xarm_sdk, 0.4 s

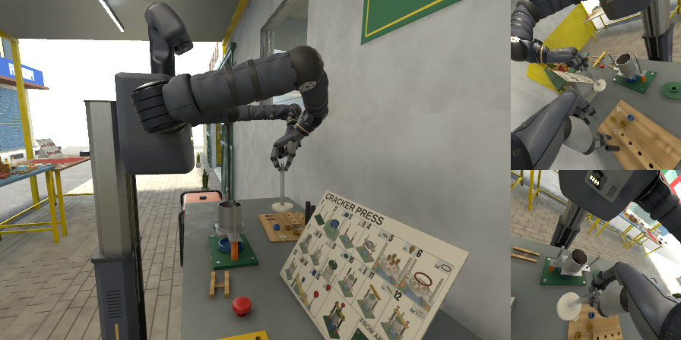R 441 3 316, 0 0 -100, -89 46 0, 5, tips 15 39 124, 24 58 125, 6 60 125, -10 43 56, -22 42 51. L 541 251 332, 0 0 -100, 35 94 0, 16, tips 15 -25 124, 15 -69 125, 6 -44 74, -10 -40 66, -21 -39 59. Base. Camera 162 -871 466, 20 97 -17, 98 -20 1
right.set_servo_cartesian([440.7, 2.9, 315.8, 180.0, 0.3, -117.4])
right.set_gripper_position(41)
right.move_thumb(15.5, 39.3, 123.8)
right.move_index(23.7, 58.0, 125.1)
right.move_middle(5.7, 59.7, 124.7)
right.move_ring(-10.2, 43.3, 55.7)
right.move_little(-22.0, 41.8, 50.8)
left.set_servo_cartesian([540.8, 250.8, 331.6, 179.9, -0.2, 159.7])
left.set_gripper_position(140)
left.move_thumb(15.2, -25.2, 124.3)
left.move_index(15.3, -68.5, 125.5)
left.move_middle(6.5, -43.6, 74.3)
left.move_ring(-9.5, -40.4, 66.4)
left.move_little(-21.5, -39.4, 59.4)
base.move(0.0, 0.0, 0.0)

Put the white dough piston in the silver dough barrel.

right.set_servo_cartesian([367.7, 14.6, 347.9, 179.8, -0.2, -99.4])
right.set_gripper_position(0)
right.move_thumb(17.3, 54.1, 117.9)
right.move_index(22.1, 51.0, 122.8)
right.move_middle(5.4, 52.5, 121.1)
right.move_ring(-10.2, 43.0, 55.7)
right.move_little(-21.3, 41.1, 51.3)
left.set_servo_cartesian([540.6, 250.6, 331.8, 179.9, -0.1, 159.7])
left.move_thumb(15.4, -25.1, 124.4)
left.move_index(15.2, -68.7, 125.4)
left.move_middle(6.4, -43.6, 74.4)
left.move_ring(-9.5, -40.4, 66.5)
left.move_little(-21.2, -39.5, 59.1)
